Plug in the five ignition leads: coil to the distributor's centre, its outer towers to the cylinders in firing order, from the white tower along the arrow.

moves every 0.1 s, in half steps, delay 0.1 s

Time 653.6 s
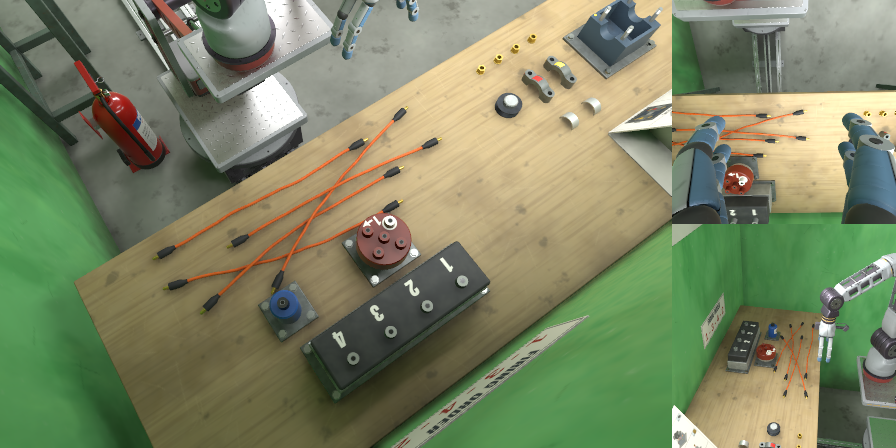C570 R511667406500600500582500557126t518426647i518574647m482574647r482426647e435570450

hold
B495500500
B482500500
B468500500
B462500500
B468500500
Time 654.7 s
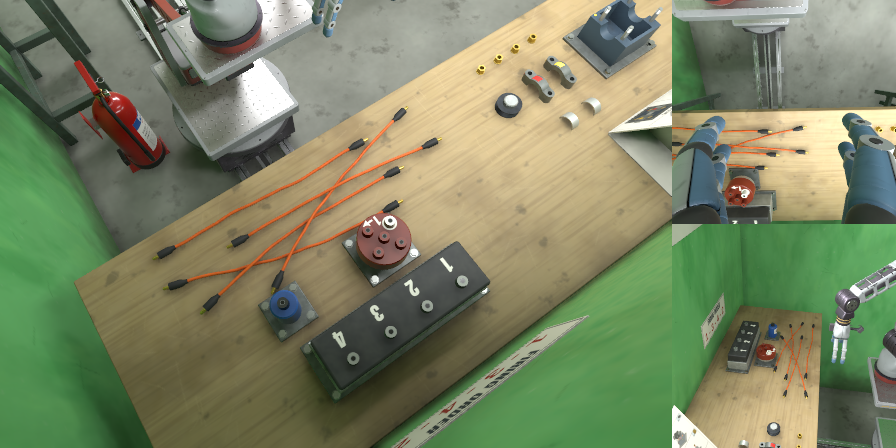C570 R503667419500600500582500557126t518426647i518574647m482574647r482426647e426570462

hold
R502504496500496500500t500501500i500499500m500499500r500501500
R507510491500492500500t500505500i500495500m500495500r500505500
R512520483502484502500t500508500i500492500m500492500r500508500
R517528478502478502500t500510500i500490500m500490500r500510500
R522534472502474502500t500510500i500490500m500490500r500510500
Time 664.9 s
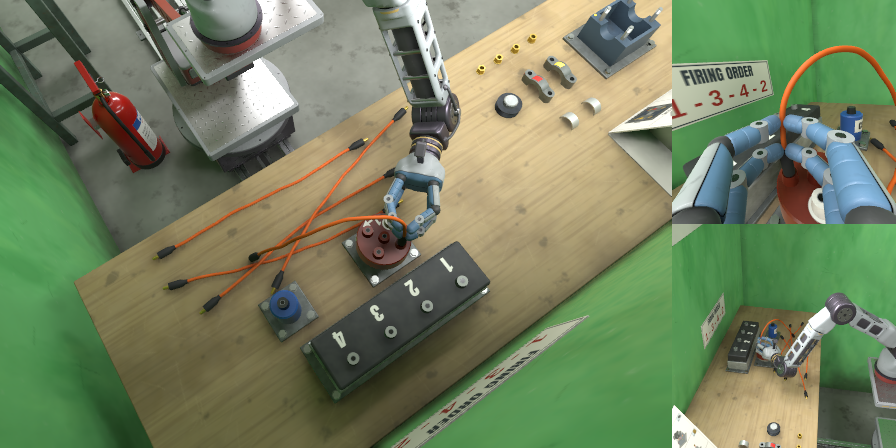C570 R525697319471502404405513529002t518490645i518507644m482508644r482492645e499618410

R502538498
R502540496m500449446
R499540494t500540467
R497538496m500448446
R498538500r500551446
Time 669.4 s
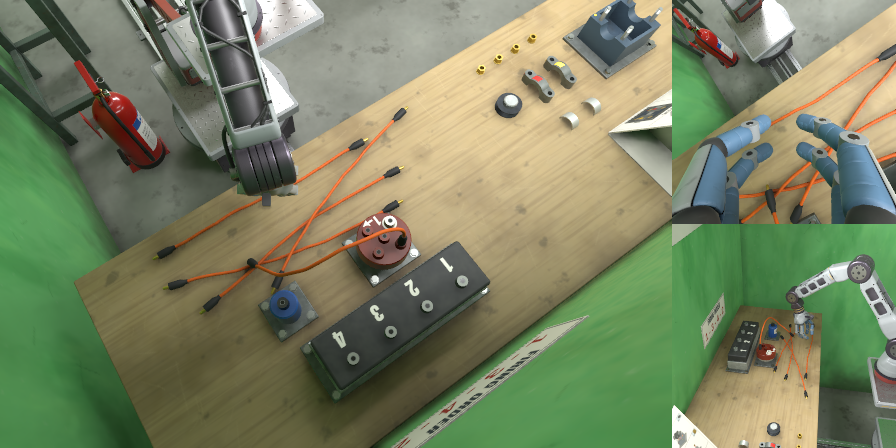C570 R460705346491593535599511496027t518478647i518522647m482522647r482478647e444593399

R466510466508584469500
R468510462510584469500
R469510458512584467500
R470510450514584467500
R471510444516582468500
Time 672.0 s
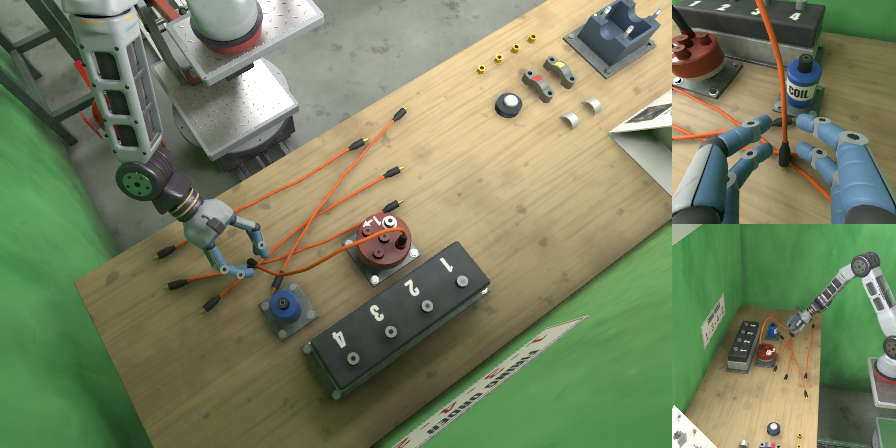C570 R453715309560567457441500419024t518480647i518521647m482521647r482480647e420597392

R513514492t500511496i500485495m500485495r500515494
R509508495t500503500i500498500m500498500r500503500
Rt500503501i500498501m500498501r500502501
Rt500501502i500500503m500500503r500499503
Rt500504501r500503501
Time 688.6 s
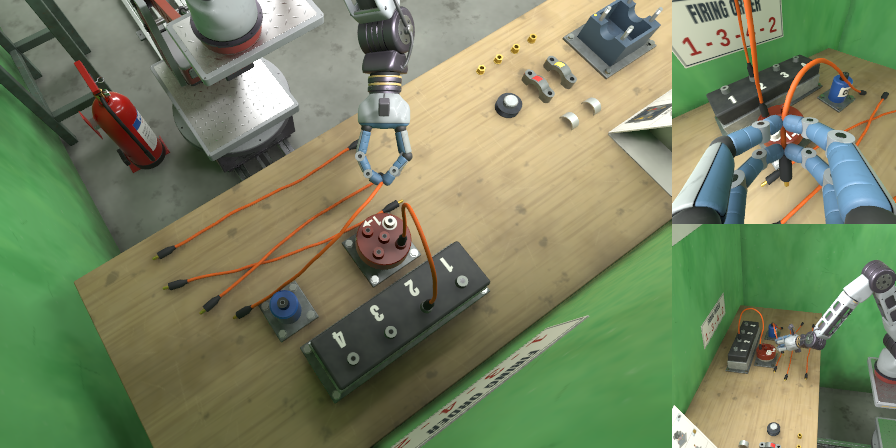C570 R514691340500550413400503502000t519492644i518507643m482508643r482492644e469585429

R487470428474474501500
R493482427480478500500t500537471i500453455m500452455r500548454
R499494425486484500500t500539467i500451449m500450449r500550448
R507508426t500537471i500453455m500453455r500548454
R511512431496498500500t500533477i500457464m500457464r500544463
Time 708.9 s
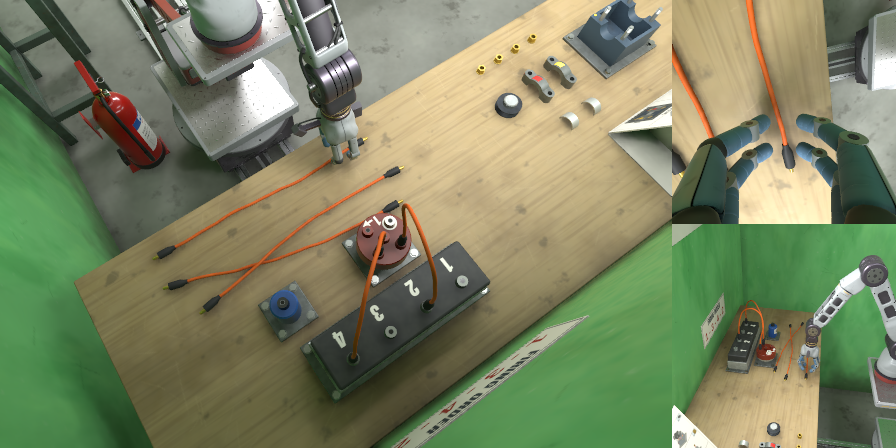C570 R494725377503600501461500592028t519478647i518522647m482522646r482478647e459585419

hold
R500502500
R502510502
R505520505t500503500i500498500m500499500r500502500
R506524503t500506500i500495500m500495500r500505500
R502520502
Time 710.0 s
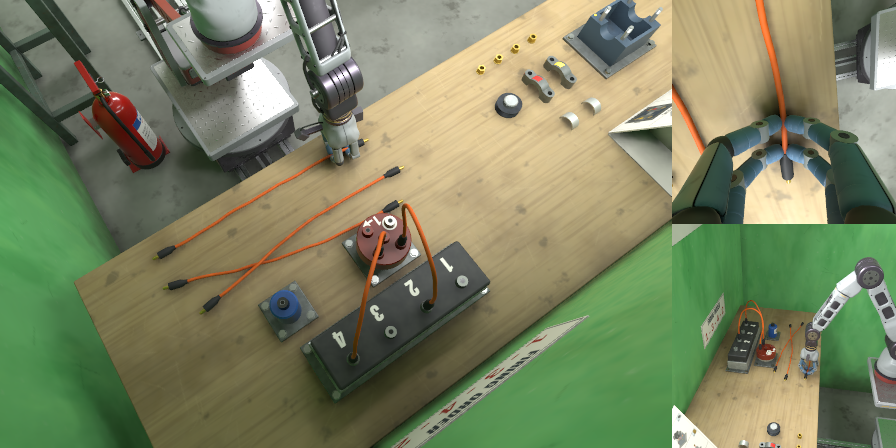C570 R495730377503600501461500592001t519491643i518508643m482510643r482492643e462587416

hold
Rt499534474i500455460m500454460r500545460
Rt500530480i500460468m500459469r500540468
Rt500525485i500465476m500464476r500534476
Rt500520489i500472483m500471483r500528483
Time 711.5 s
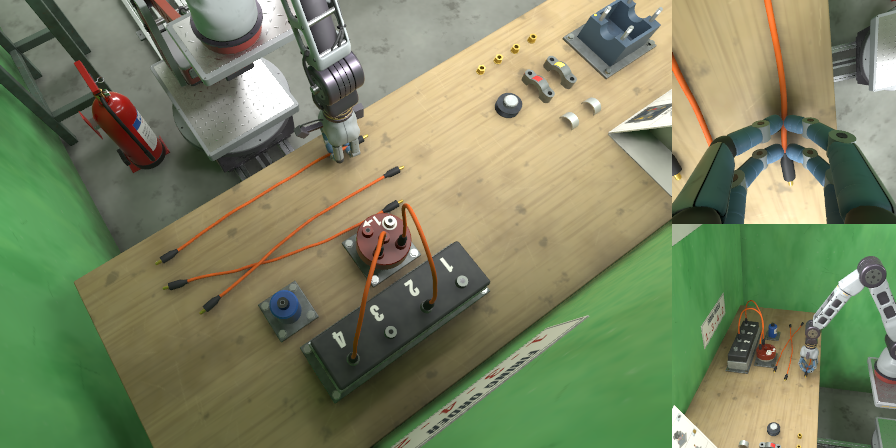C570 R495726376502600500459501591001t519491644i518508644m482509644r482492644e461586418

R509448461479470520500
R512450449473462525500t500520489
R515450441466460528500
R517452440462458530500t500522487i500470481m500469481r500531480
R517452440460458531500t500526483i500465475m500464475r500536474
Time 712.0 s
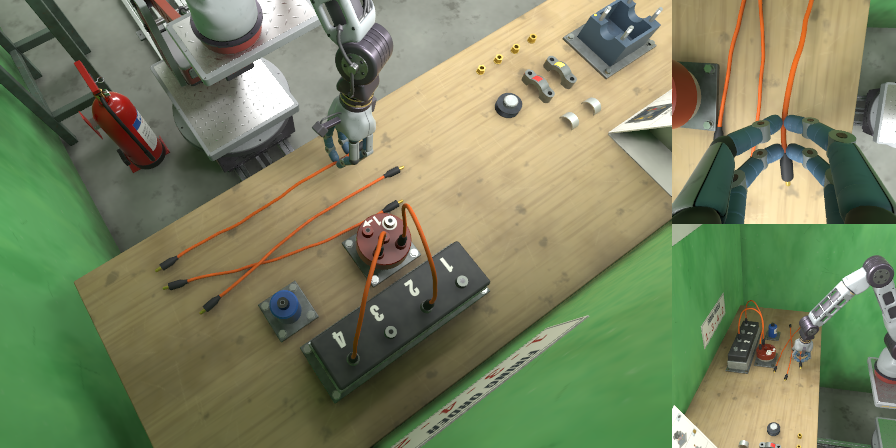C570 R498712363486596475432509573001t519491645i518508644m482509644r482492644e461583425

R517452440458460531500t500530479i500460469m500459469r500541468
R517452440458462531500t500534475i500456462m500455462r500545461
R517454442458464529500t500537470i500453455m500452455r500548454
R517456444457464525500t500540466i500450448m500449448r500550447
R515454443457464523500
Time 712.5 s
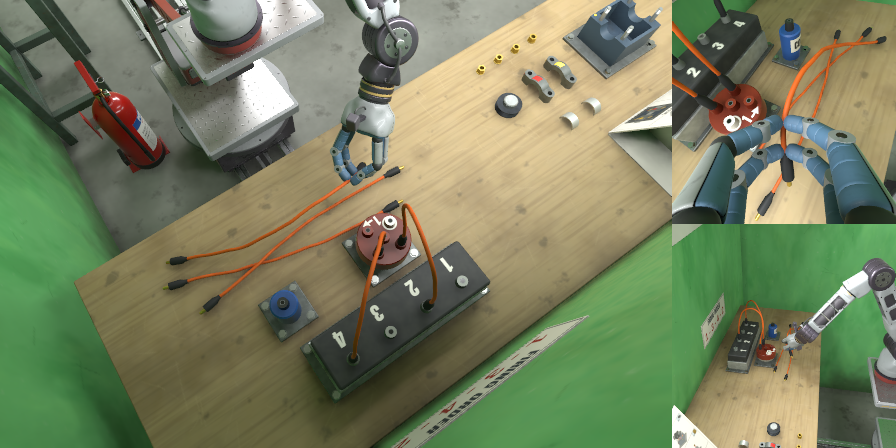C570 R503699346478573435409509540000t519492644i518508644m482509644r482492644e466584428

R513456443459464521500r500550448
R513456445460464517500i500450449m500450449
R511458445460464513500
R511464445465468510500
R510478449473472507500
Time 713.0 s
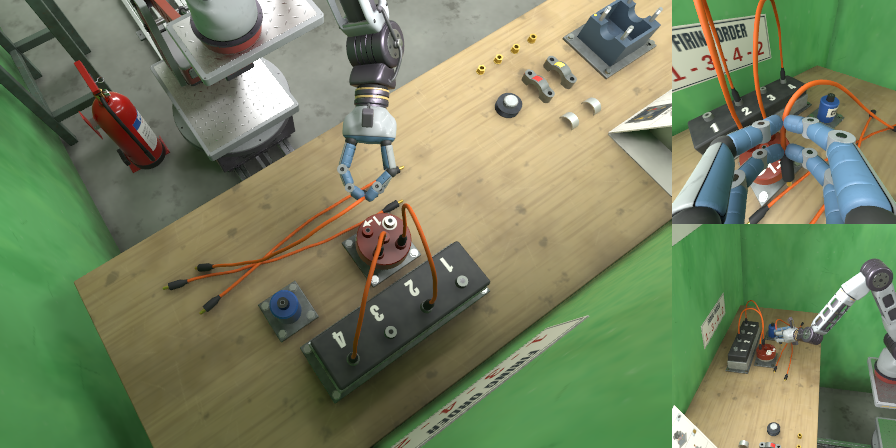C570 R507686330495542409400503507000t519492644i518508643m482509643r482492644e467585426

R510494453479478504500
R505510458488486503500
R504518468494492501500
R501516478t500538469i500452453m500451453r500549452
R501512488t500534475i500456462m500455462r500545461
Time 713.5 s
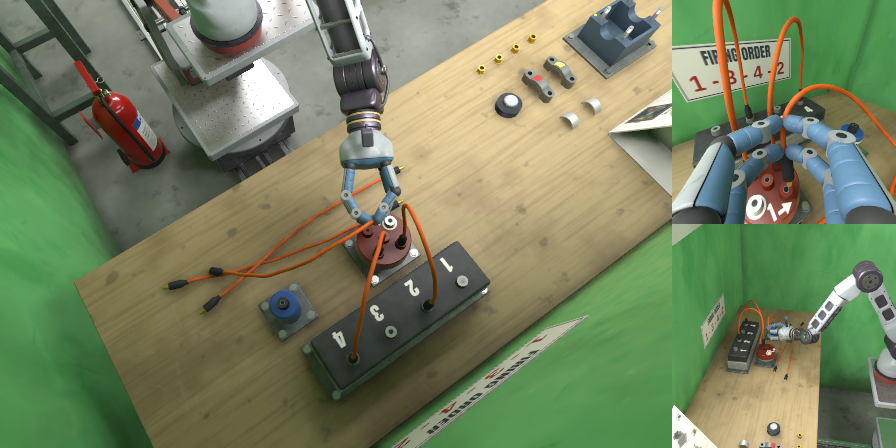C570 R509687319508530405400501492000t519492644i518508643m482509643r482492644e468589418

Rt500530480i500461470m500460470r500540469
Rt500524485i500467478m500466478r500534477
Rt500520490i500473485m500473485r500528484
Rm500473484
Ri500473484m500472484r500528483
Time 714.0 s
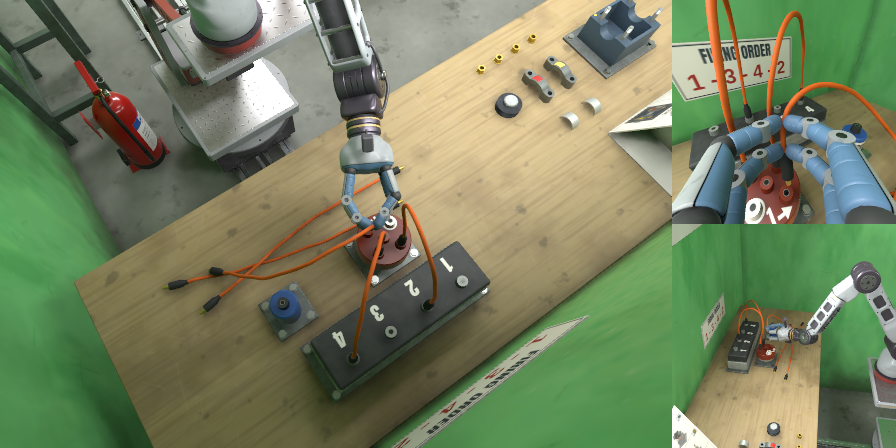C570 R509688318508530405400501492000t519491645i518508644m482509644r482492645e469590416

Rt500521488i500472483r500529482
R500500500498500500500t500522487i500470481m500470481r500531480
R499504506490500497500t500523486i500469480m500468480r500532479
R498512516481500494500t500524486i500468479m500467479r500533478
R499516522473500493500t500528482i500463473m500462473r500538472
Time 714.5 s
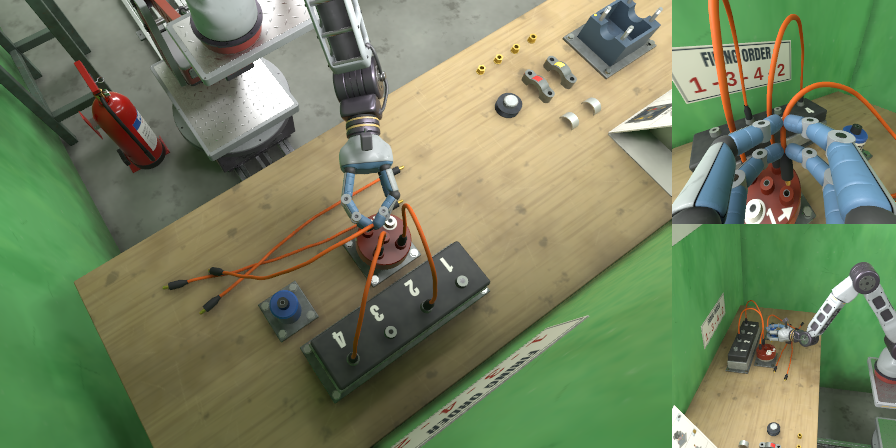C570 R509688319508525403400502492000t519492645i518508644m482509644r482492645e470591416

R499516522471500492500t500532477i500458466m500458466r500543465
R498516520471500490500t500536473i500454459m500454459r500547458
R496516518471500490500t500539468i500451452m500451452r500550451
R499516512479500493500t500541465i500449447m500449447r500551446
R500512504488500497500
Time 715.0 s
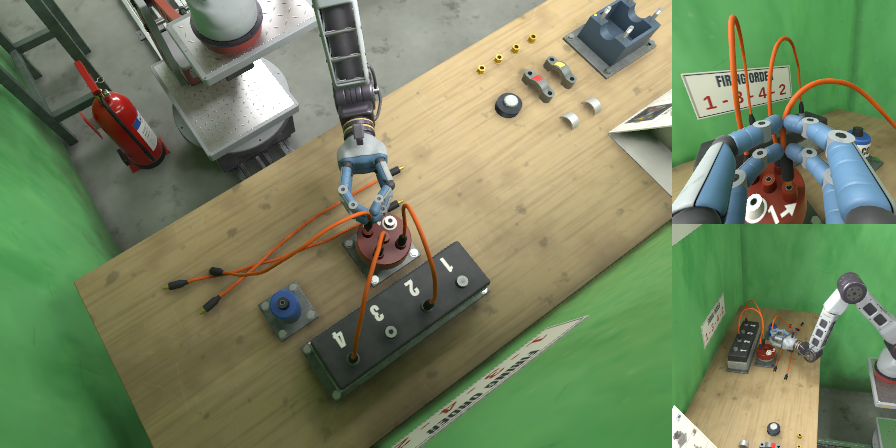C570 R508692325509499400401508491000t519492645i518508644m482509644r482492644e480601409

R500510498494500499500
R500512496
R500512498
R498512500
R498520502
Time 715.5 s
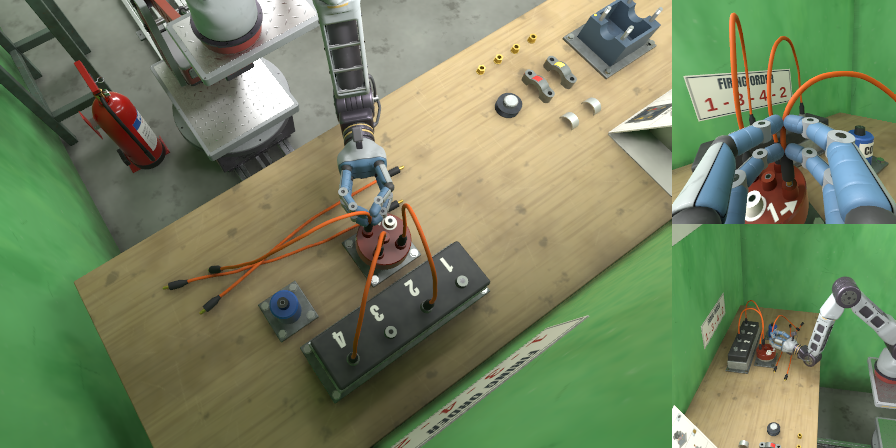C570 R508694324509495401401509490000t519492645i518508644m482508644r482492644e483606406

R500530502
R500534502
R500536502
R500540504
R500538504
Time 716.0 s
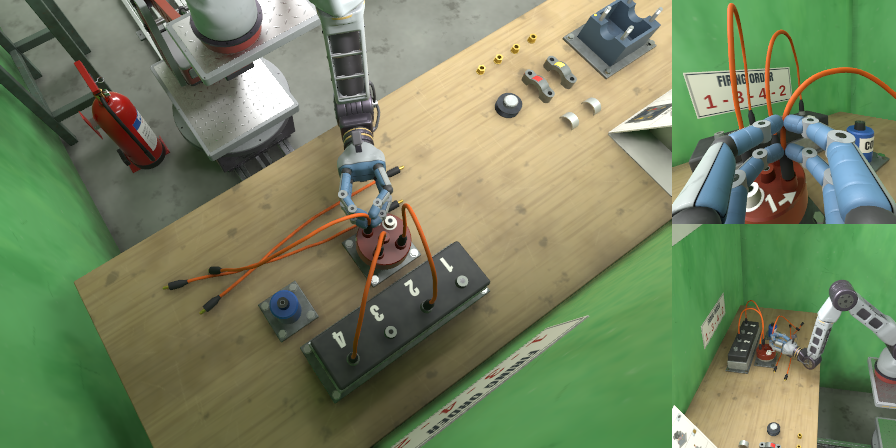C570 R508697325509493401401509490000t519492645i518508644m482509644r482492644e486610403

R502540502
R504542500
R502542496
R501542494
R499542496
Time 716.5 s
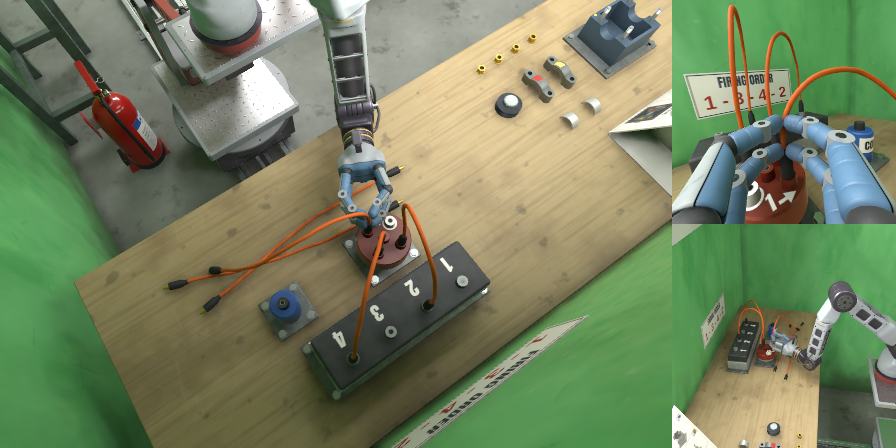C570 R508698325509491401401509490000t519492645i518508644m482509644r482492644e487612403

R496540498
R498524498
R500504498
R502500498
R500502498
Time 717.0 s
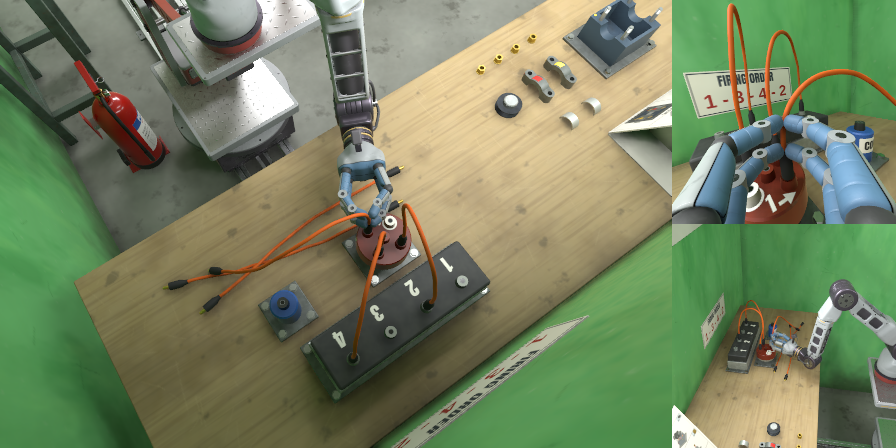C570 R508697325509494401401509490000t519492645i518508644m482508644r482492644e485610404

hold
hold
hold
Rt500535474i500455460m500454460r500546459
Rt500516491i500476486m500476486r500524486
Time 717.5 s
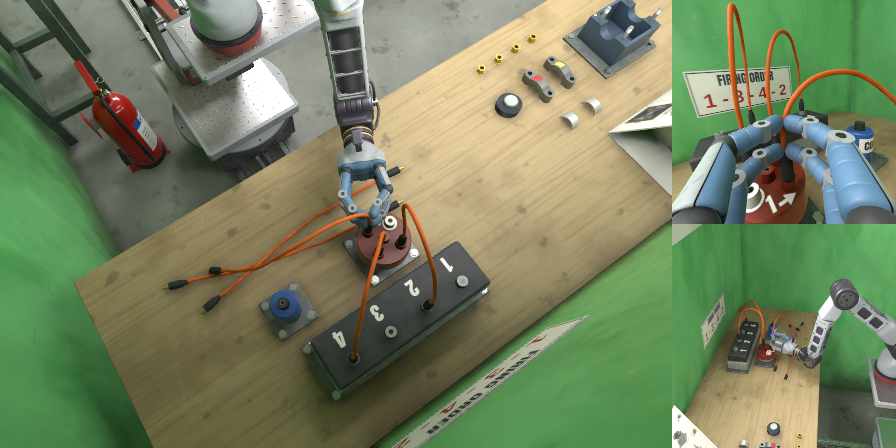C570 R508697325509495401401509490000t519492645i518508644m482509644r482492644e485609404

Rt500496501i500503501m500502501r500497501
Rt500491501i500509502m500508502r500491502
Rt500491502i500511503m500510503r500490502
R500504498i500510502m500510502r500491502
Rt500499501i500503501m500503501r500497501
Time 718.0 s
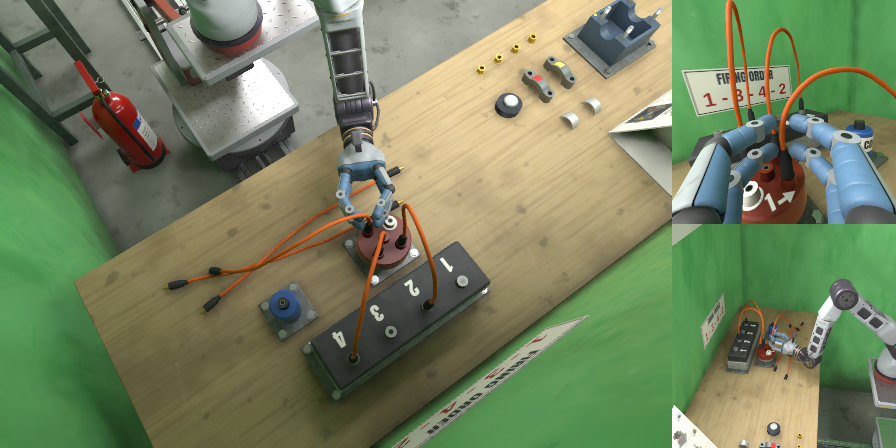C570 R508697324509495401401509490016t519483646i518516646m482516646r482484646e485609404

hold
R501498508m500498500r500502500
R500496520i500499500
R494490532500504498500
R485482538503510494500r500500499
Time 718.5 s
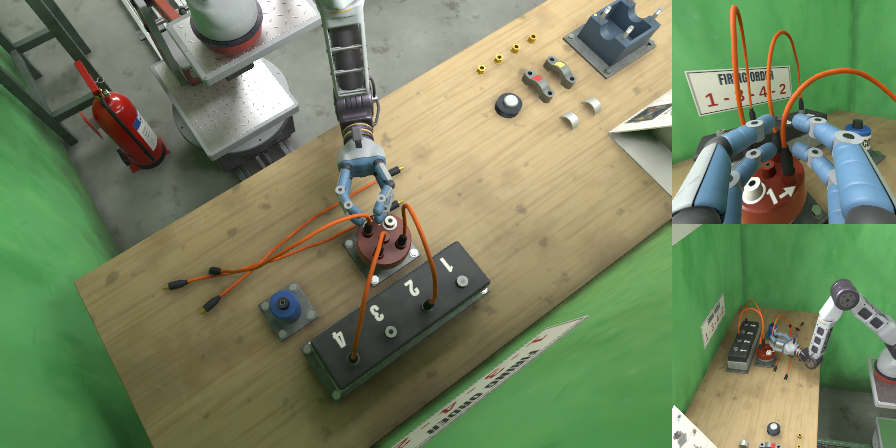C570 R508697327509495401401509491018t519483647i518517647m482517647r482483647e485608405

R467478536506522487500t500496500i500504500m500504500r500496500
R448480526507536477500t500495500i500505500m500505500r500494500
R431494518506552465500r500495500
R420506514506566454500
R422514511504572448500
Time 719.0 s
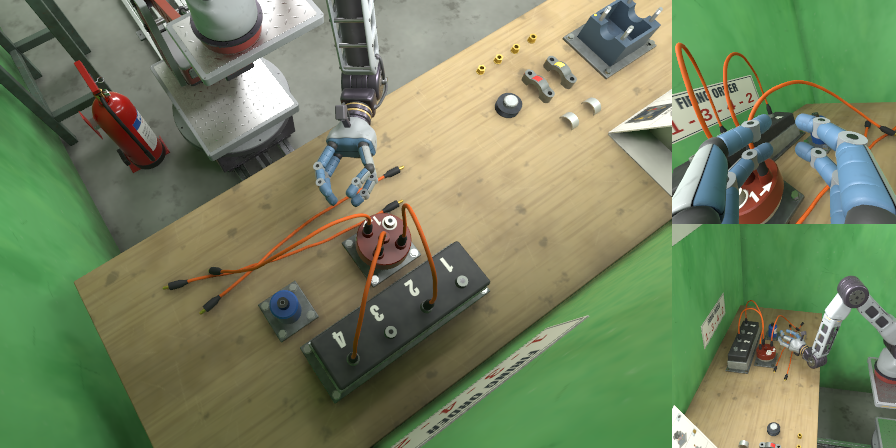C570 R494693335477502403407529523026t519479647i518521647m482521647r482478647e485602414

R427514505501574444500
R432514500497574443500
R436512498493572443500
R440512497491572442500
R444512495491572442500
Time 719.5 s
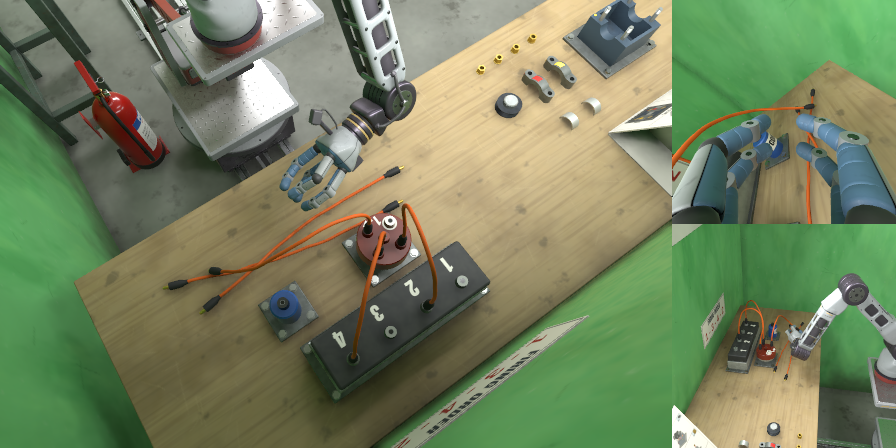C570 R474697337428527436465566567027t519478647i518522647m482522647r482478646e482601412

R446512493491572444500
R449512492488572446500
R451512492488572448500
R453512490488572448500
R455512488488574450500
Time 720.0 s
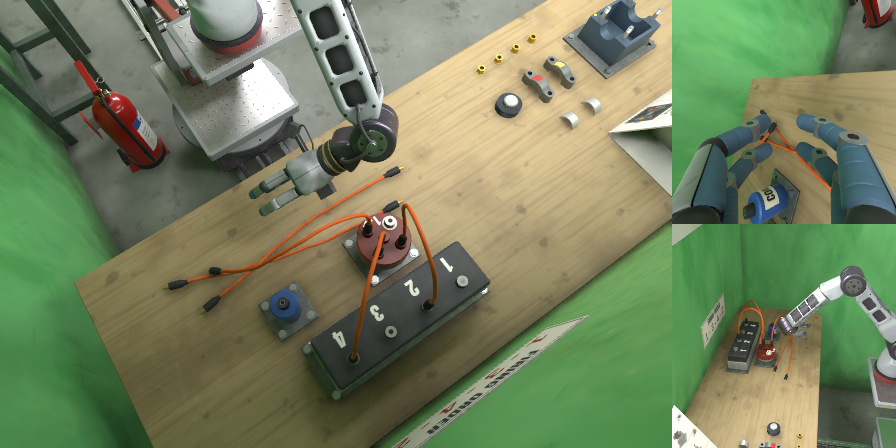C570 R460702336424563484546570555027t519478647i518522647m482522647r482478646e469599404

R457512487488574452500
R460510485488576452500
R462510483490576452500
R462510479489578454500
R462508477491578457500
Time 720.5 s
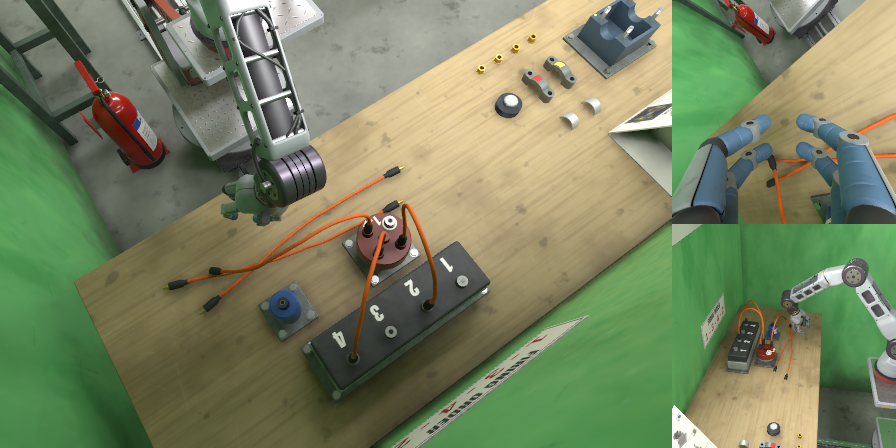C570 R450705333461590519591540497027t519478647i518522647m482522647r482478646e451597396

R463508475493578459500
R463508471495580459500
R463506469497580459500
R462506465497580459500
R462506463499580460500
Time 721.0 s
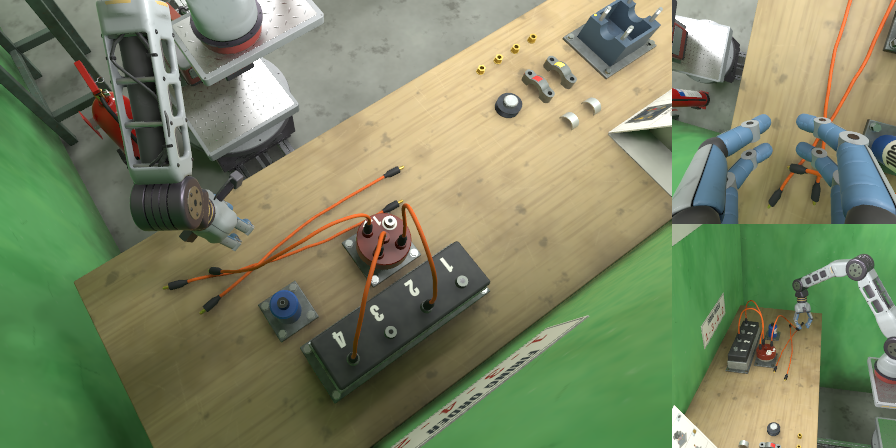C570 R442707325515596523572506431027t519478647i518522647m482522647r482478646e431597391

R462508463501580458500
R462508461503580458500
R461506457505580458500
R469510458507572463500
R477516461508560469500
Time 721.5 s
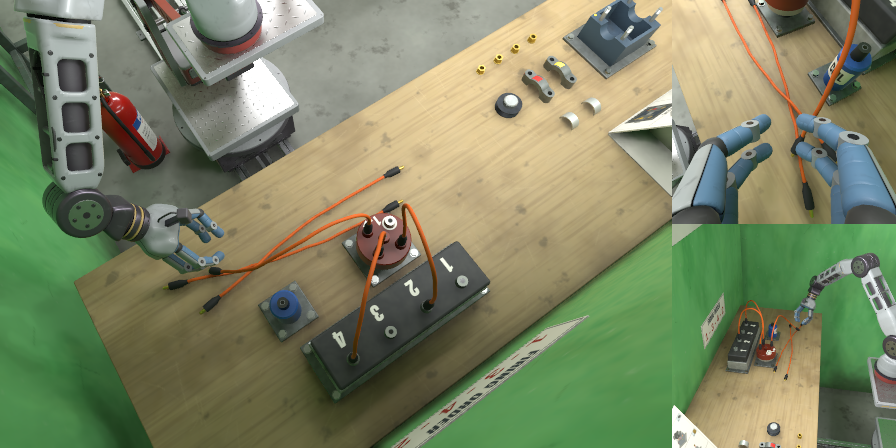C570 R433709313558581498504494400027t519478647i518522647m482522647r482478646e413601389

R492520471505542476500
R502522480502526486500
R511520489501512494500
R513514496500504498500
R508508499
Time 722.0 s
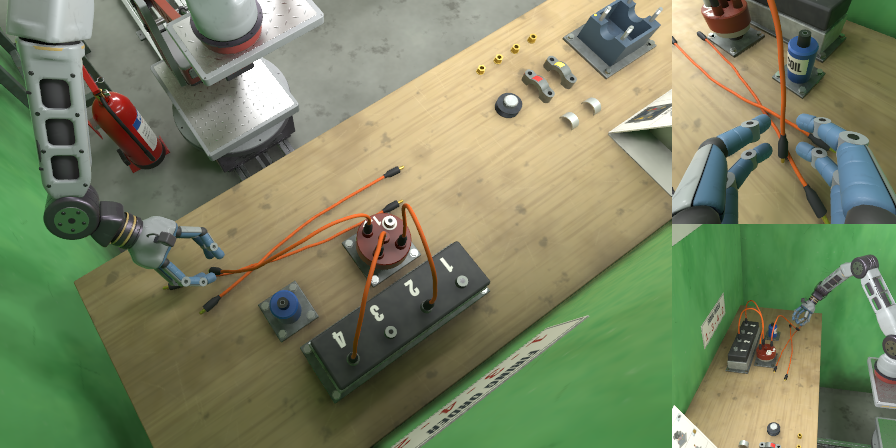C570 R433714306567572483475500403027t519478647i518522647m482522647r482478646e408605386

hold
R500502500
hold
hold
R506504499500502500500
R512508499500506498500t500502500i500499500m500498500r500501500
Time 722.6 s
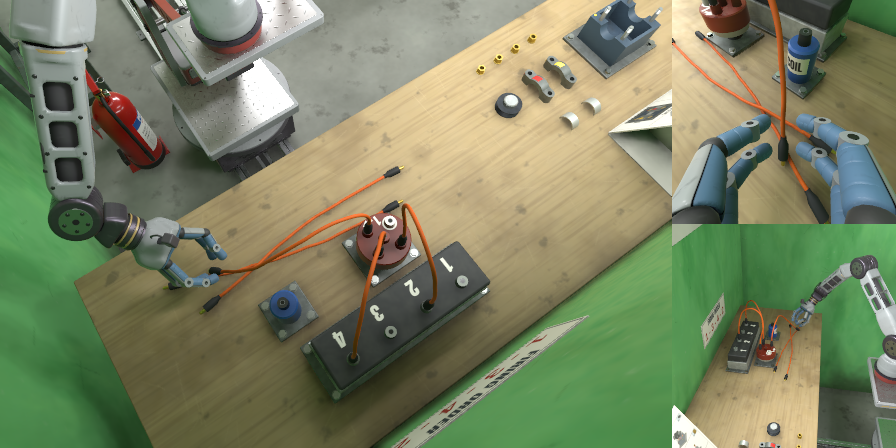C570 R433714306567572483475500403027t519478647i518522647m482522647r482478646e408605385

R516514498500506498500t500505500i500495500m500495500r500504500
R517516496498504498500
R517516496i500496500r500504500
R512512497500502500500t500506498i500493498m500493498r500506498
R508506499t500500499i500499500m500499500r500502500
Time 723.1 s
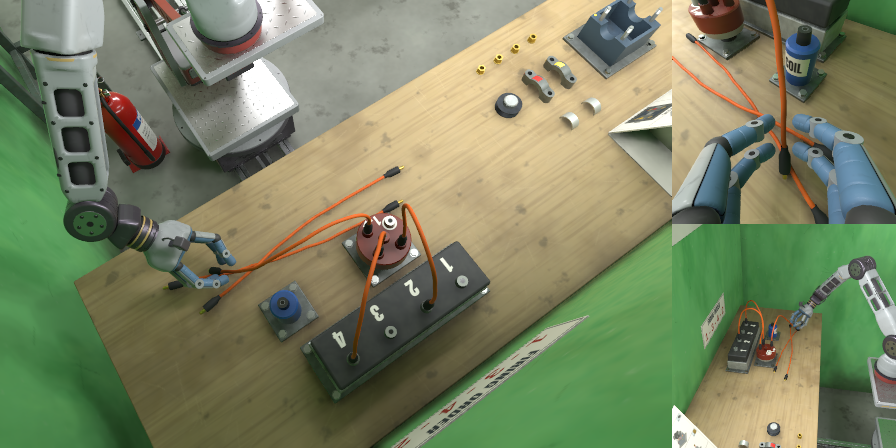C570 R438718306567571480471500404018t519483647i518517647m482517647r482482646e409607384

R504502500t500499500
hold
Rt500500501i500499500m500499500
Rt500504500i500496500m500495500r500503500
Rt500505500i500495500r500504500
Rt500506500i500495500m500495500r500504500
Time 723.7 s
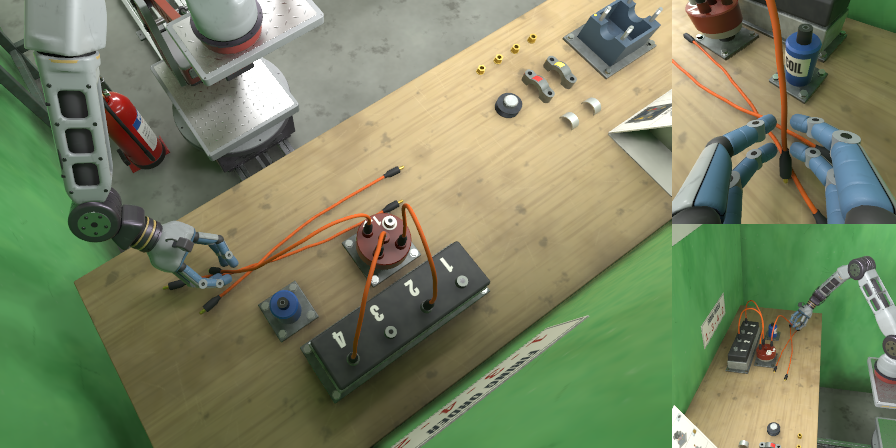C570 R438719306567571480471500404012t519486647i518514647m482513647r482485646e410607383

Rt500505500i500495500m500495500r500504500
Rt500505500i500495500m500495500r500504500
Rt500506500i500494500m500494500r500504501
Rt500507499i500493499m500494499r500505500
Rt500504499i500492499m500493499r500506500
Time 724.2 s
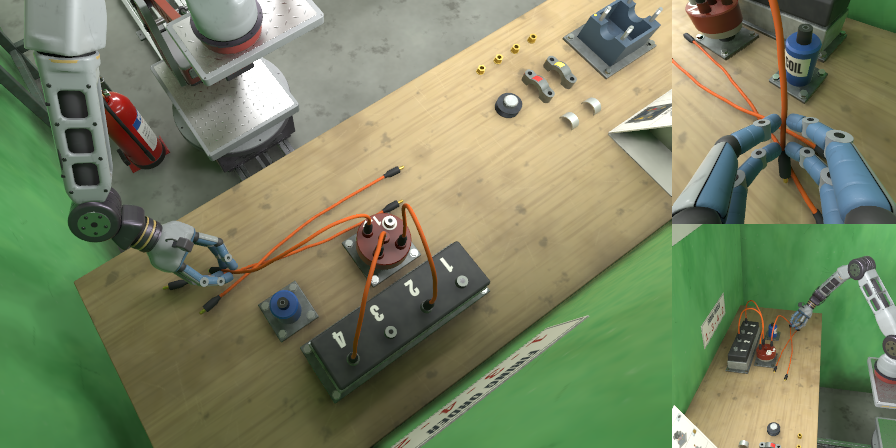C570 R438719306567571480471500404004t519490648i518511648m482508648r482489647e410607383

Rt500503498i500497498m500492498r500507499
Rm500492498r500508499
Rt500510496i500488495m500488495r500511495
Rt500529484i500461476m500462474r500537475
Rt500543467i500446449m500446446r500553448
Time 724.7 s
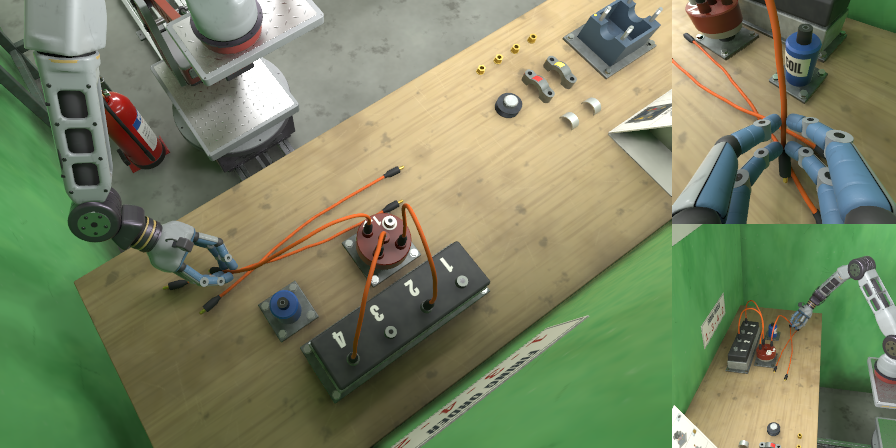C570 R438719306567571480471500404004t519490648i518510648m482508649r482491649e410607383

Rt500548456i500442433m500443430r500557433
Rm500443431r500556434
Rt500547458i500442435m500443432r500556435
hold
Rm500443433
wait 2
R500490498
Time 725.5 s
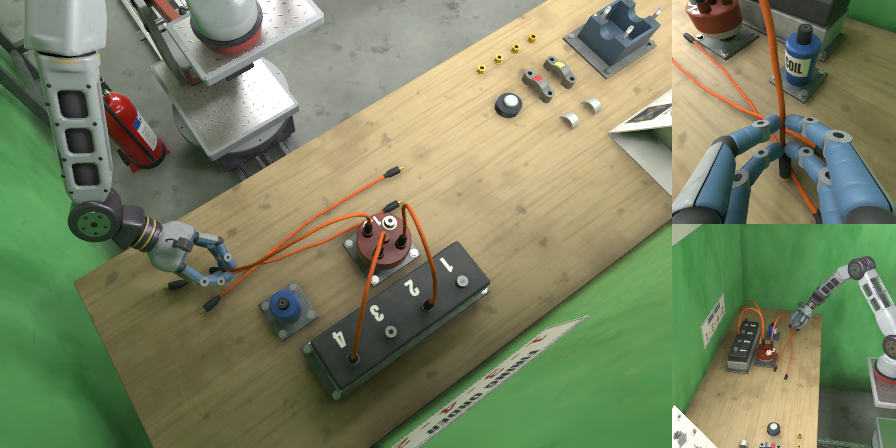C570 R438719306567571480471500404002t519490646i518509646m482507648r482492647e410607383

R502478498500500498500
R515460494499502496500
R534448488497504494500
R559440479494504487500
R580436470490506481500
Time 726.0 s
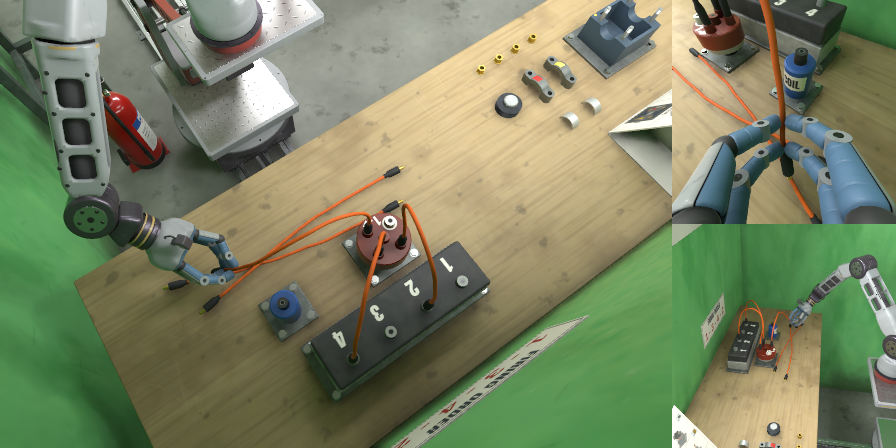C570 R442711304569569478470500405002t519490646i518509646m482508648r482492647e412603386

R599436464489508476500
R608434461489508474500
R610436459489508474500
R608438459489508474500
R608440459489508472500
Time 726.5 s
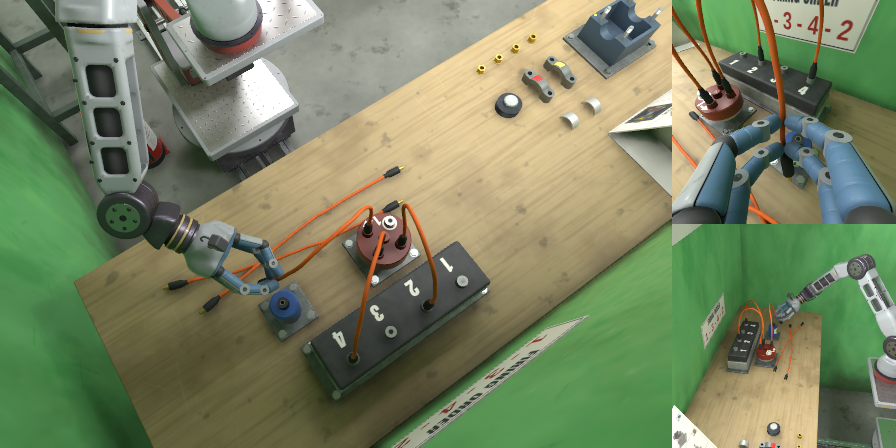C570 R468693295579552468463498407002t519490646i518509646m482507648r482492647e422601388

R608444461491508473500
R606454459493506479500
R602470458494504485500
R600490456495502489500
R596504453
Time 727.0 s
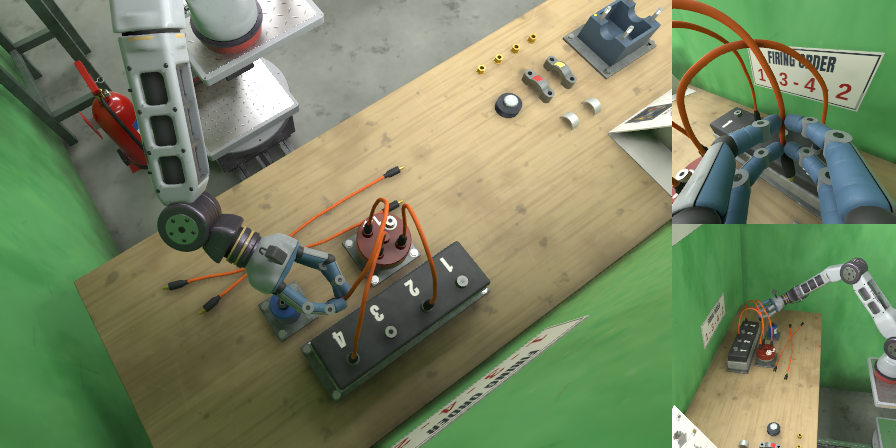C570 R497680283586532460458500409002t519490646i518509646m482507648r482492647e435604385

R590512457
R579512463
R558510473
R536506482500502498500i500443437
R517502492t500547462i500444441m500444437r500555440
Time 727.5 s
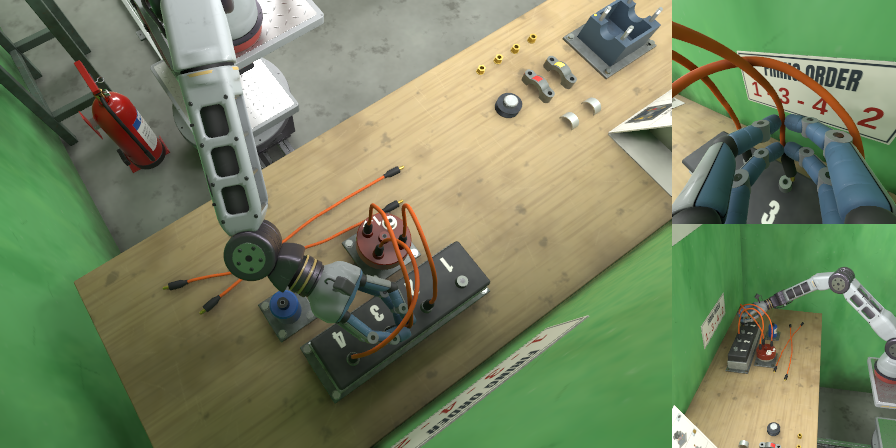C570 R520682273586530460458500409002t519490646i518509646m482507648r482492647e447615378

Rt500543468i500447450m500446447r500552449
R500500500t500539474i500451460m500450457r500548459
Rt500534480i500456469m500456466r500542468
Rt500529485i500463477m500462475r500535476
hold
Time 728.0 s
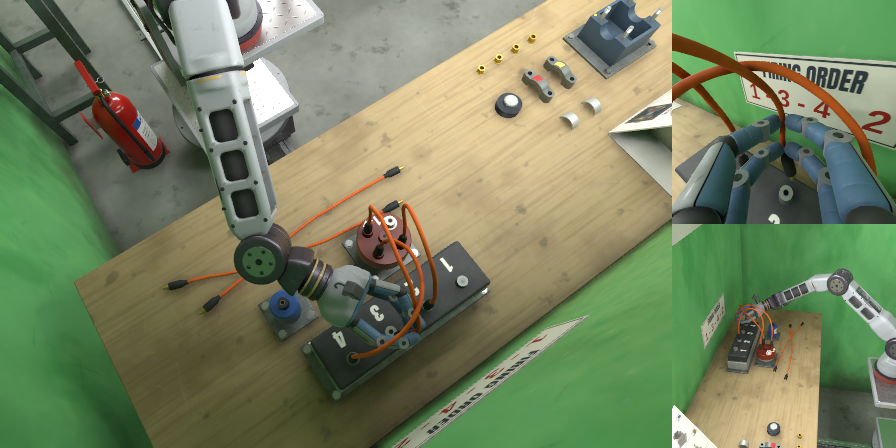C570 R522682272586529459457500410003t519490647i518509647m482508648r482492647e448616377

Rr500536476
hold
Rt500530483i500461475m500461473r500537475
Rt500531482i500460473m500460471r500538473
Ri500459472m500459470r500539472
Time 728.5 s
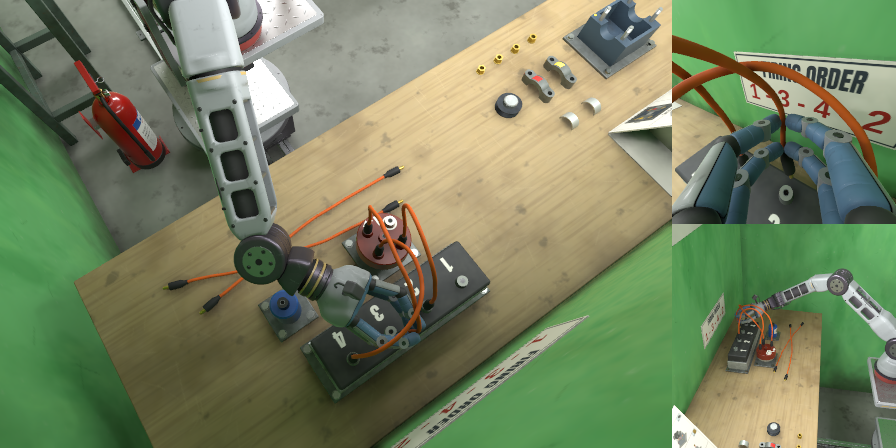C570 R522682272586529459457500410003t519490647i518509647m482508648r482491648e448616377

Rt500532481i500458471m500458469r500540471
Rt500533480i500457469m500457467r500541469
R494504503501500494500t500534479i500456468m500456466r500542468
R485508508502500482500t500535478i500455466m500455464r500543466
R479512509503500474500t500535477i500454465m500454463r500544465
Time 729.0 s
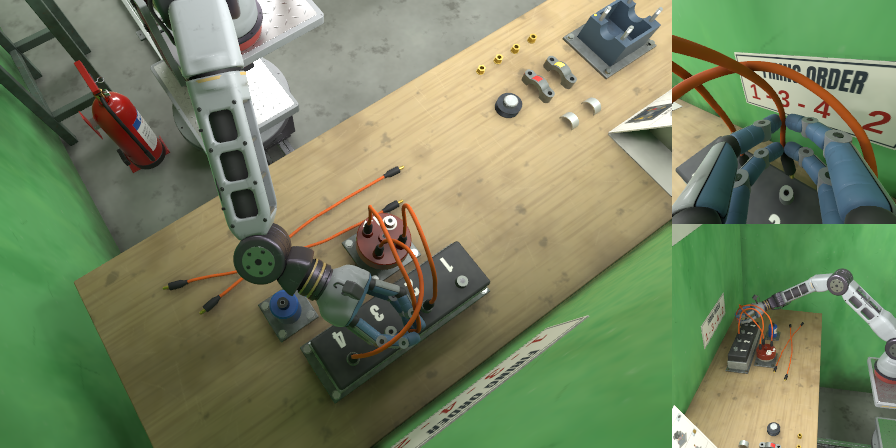C570 R522682273587528459457501410003t519491647i518509647m482508648r482492648e448616377

R479514507503500472500t500536476i500453463m500453461r500545463
R481514506503500472500t500537475i500452462m500452460r500546462
R481516504505500472500t500538474i500451460m500451458r500547460
R486512502503500478500t500538473i500450459m500451457r500548459
R492512499502500486500t500539473i500450458m500450456
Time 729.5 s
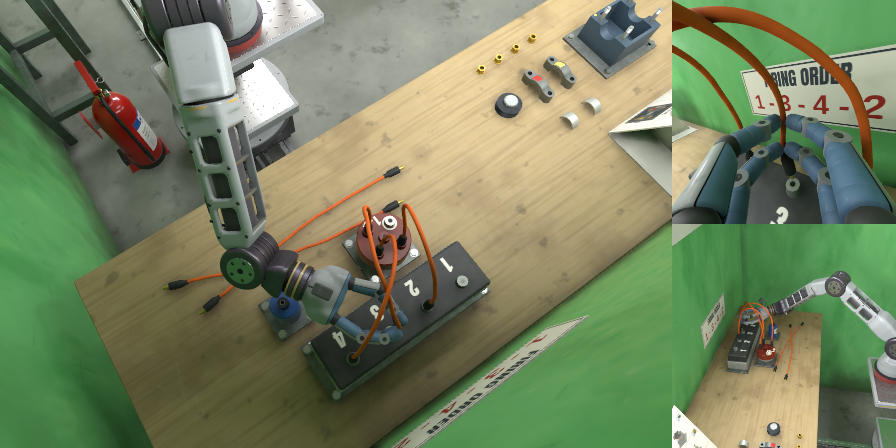C570 R516685274591507459459515410003t519491647i518509647m482507648r482492647e445622373

R500510498
R504512499500500498500
R504512500t500534479i500455468m500456466r500543468
R500512500t500528484i500462476m500462474r500536476
R498520500t500531482i500459473m500460471r500539473
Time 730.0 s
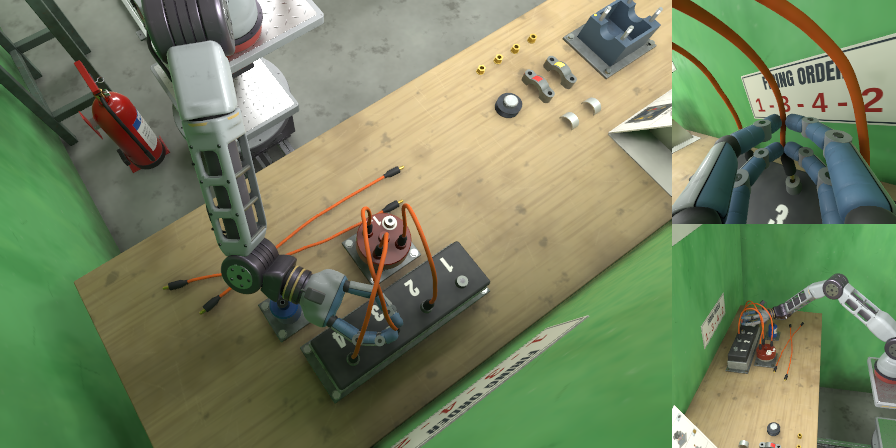C570 R516687274591501459460519410003t519491647i518509647m482507648r482492648e445625370

R498532502t500535478i500454466m500454464r500544466
R500540502t500539473i500450458m500450456r500548458
R500548502r500548459
R500556504t500535477i500454465m500455463r500544465
R500562504t500532481i500458471m500459469r500540471
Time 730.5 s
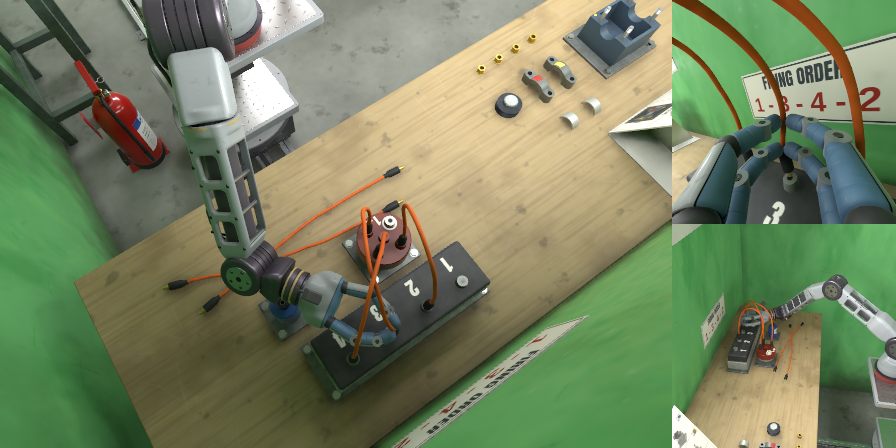C570 R515689274591499459460518410003t519491647i518510647m482507648r482491648e444628369

R503566504t500528484i500462476m500464475r500536476
R507568505t500524488i500468482m500470481r500531482
R512566503t500520491i500473487m500477487r500526487
R514566500t500515494i500480491m500483491r500520491
R510566499t500511496i500486495m500490495r500514494
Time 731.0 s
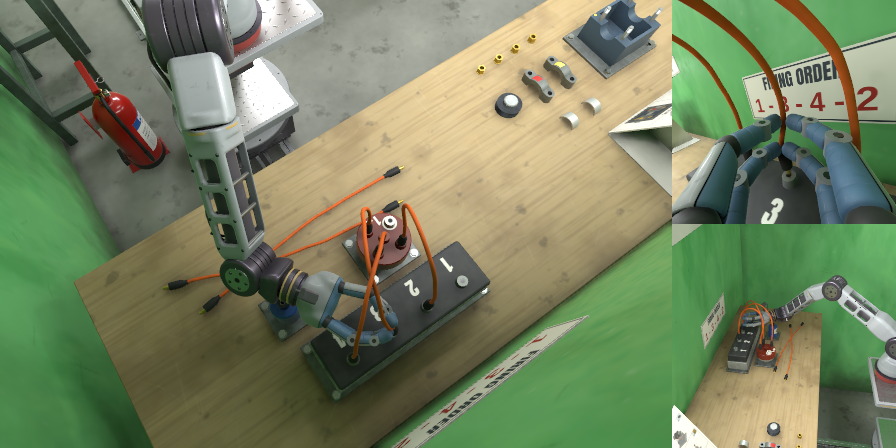C570 R514689274591497459460518410003t519491648i518510648m482504647r482489648e444629368

R500530498
R500488500i500487495r500513494
R500460502t498514494i500485494m500491496r500514494
R502458502i500484493m500489495r500516493
R502480500t499515493i500482492m500488494r500517492
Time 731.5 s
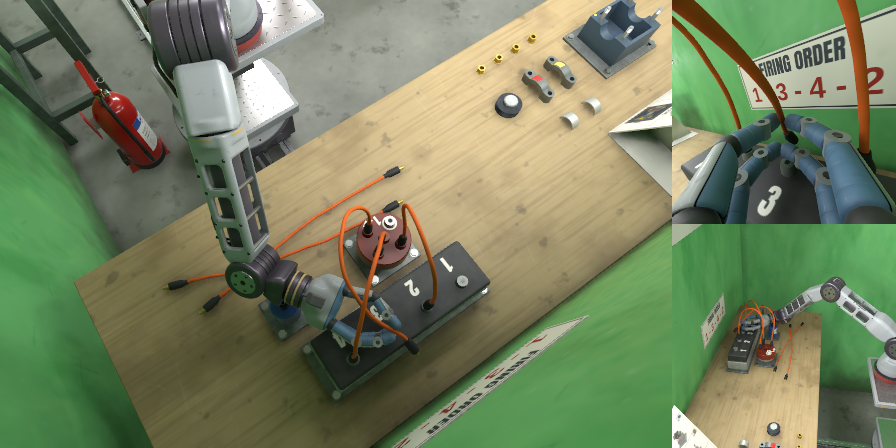C570 R515694274591502459460519410003t520489649i518509647m482502646r482491648e445629368

Rt499516492i500481491m500487493r500518491
Rt499517492i500480490m500485492r500519490
Rt499518492i500479490m500484492r500520490
Rt499519491i500477489m500483491r500522489
R496494503497498506500t499520490i500476488m500482490r500523488
